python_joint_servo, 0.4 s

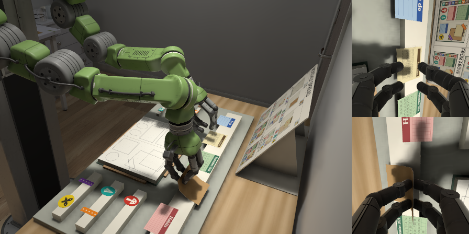R joints -12 23 40 33 145 104 -22, 649 -86 79, 16 0 -99, -99 -1 -16, 0, tips 18 -3 145, 18 9 146, -18 8 145, -18 -4 145. L joints -4 -19 60 59 156 77 -17, 615 174 86, 57 1 -82, 82 1 57, 22, tips 18 19 147, 18 -19 146, -18 -19 146, -18 19 146. Torso joints 751. Base. Camera 868 -663 657, -35 77 -53, 90 43 5
right.servo_j([-0.206, 0.401, 0.690, 0.574, 2.539, 1.824, -0.382])
right.gripper.move(0.000)
right.move_thumb(0.018, -0.003, 0.145)
right.move_index(0.018, 0.009, 0.146)
right.move_middle(-0.018, 0.008, 0.145)
right.move_ring(-0.018, -0.004, 0.145)
left.servo_j([-0.065, -0.337, 1.051, 1.032, 2.714, 1.339, -0.296])
left.gripper.move(0.022)
left.move_thumb(0.018, 0.019, 0.147)
left.move_index(0.018, -0.019, 0.146)
left.move_middle(-0.018, -0.019, 0.146)
left.move_ring(-0.018, 0.019, 0.146)
torso.move(0.751)
base.move(0.000, 0.000, 0.000)

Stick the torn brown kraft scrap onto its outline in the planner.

right.servo_j([-0.230, 0.238, 0.906, 0.686, 2.433, 2.002, -0.443])
right.move_thumb(0.018, 0.007, 0.141)
right.move_index(0.018, -0.006, 0.139)
right.move_middle(-0.018, -0.004, 0.140)
right.move_ring(-0.018, 0.008, 0.138)
left.servo_j([-0.065, -0.338, 1.052, 1.034, 2.714, 1.340, -0.296])
left.gripper.move(0.023)
left.move_index(0.018, -0.020, 0.147)
left.move_middle(-0.018, -0.020, 0.147)
left.move_ring(-0.018, 0.020, 0.147)
